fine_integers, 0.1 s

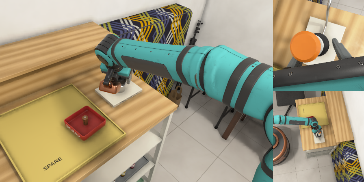R 688 -314 879, 12 -47 -88, -97 -26 1, 71. Camera 311 295 1438, 33 -68 -65, -86 -50 10
68821,-31432,87894,22021,-16840,5587,7093

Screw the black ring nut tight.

68634,-31548,87923,25914,-11916,6693,7093
